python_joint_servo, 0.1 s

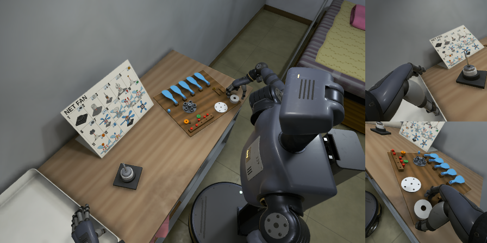R joints -49 26 71 82 95 -84 -59, 82 -601 39, 1 33 -95, 100 -5 0, 73, tips 15 3 125, 24 90 125, 7 91 125, -10 40 66, -22 39 60. L joints 48 41 -46 64 120 -46 -56, 668 213 151, 16 -54 -82, -67 55 -50, 96, tips 15 12 123, 21 -106 124, 4 -106 125, -13 -107 122, -28 -104 102. Torso joints 722. Base. Camera 358 361 1088, 2 -57 -82, -99 -11 5
right.servo_j([-0.857, 0.457, 1.236, 1.427, 1.659, -1.469, -1.022])
right.gripper.move(0.073)
right.move_thumb(0.015, 0.003, 0.125)
right.move_index(0.024, 0.090, 0.125)
right.move_middle(0.007, 0.091, 0.125)
right.move_ring(-0.010, 0.040, 0.066)
right.move_little(-0.022, 0.039, 0.060)
left.servo_j([0.836, 0.716, -0.801, 1.115, 2.099, -0.811, -0.973])
left.gripper.move(0.096)
left.move_thumb(0.015, 0.012, 0.123)
left.move_index(0.021, -0.106, 0.124)
left.move_middle(0.004, -0.106, 0.125)
left.move_ring(-0.013, -0.107, 0.122)
left.move_little(-0.028, -0.104, 0.102)
torso.move(0.722)
base.move(0.000, 0.000, 0.000)

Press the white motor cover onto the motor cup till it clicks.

right.servo_j([-0.837, 0.456, 1.215, 1.396, 1.646, -1.456, -1.049])
right.move_little(-0.021, 0.039, 0.059)
